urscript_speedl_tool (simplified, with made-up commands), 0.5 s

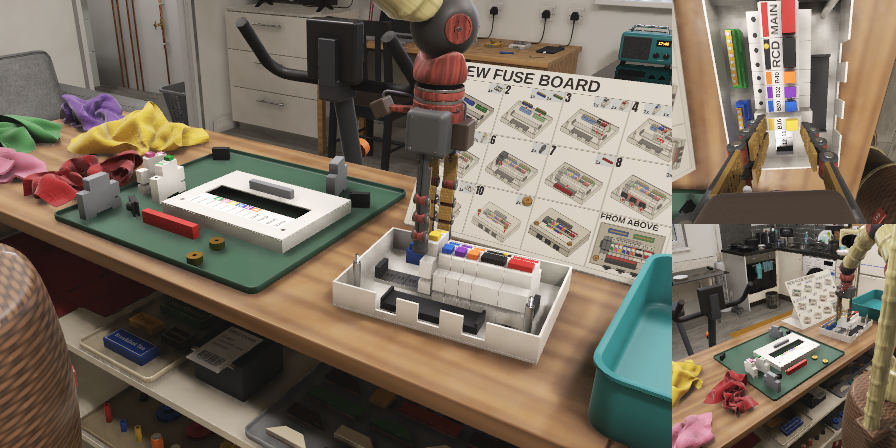R 127 385 812, -1 100 0, -48 -1 -88, 44. Base. Camera 480, 0 42 91, 100 0 0

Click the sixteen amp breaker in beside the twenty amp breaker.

speedl(in_tool([0.002, 0.001, 0.032, 0.01, 0.00, 0.00]), a=5)
rq_move(197)
set_base([0.000, 0.000, 0.000])
